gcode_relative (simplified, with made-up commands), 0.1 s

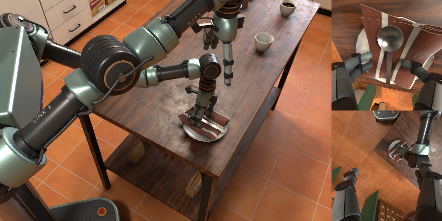R 623 -15 410, 0 0 -100, 0 100 0, 126, tips 0 -75 146, 12 74 147, -12 74 147. L 642 86 29, -8 -21 -98, 73 65 -20, 61, tips 0 40 136, 12 -38 139, -12 -38 138. Camera 357 -608 951, 13 64 -76, 98 -21 -1

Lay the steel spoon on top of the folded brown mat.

T2 G91 G1 X0.1 Y0.2 Z4.8 A0.0 B0.0 C0.0 S60.7
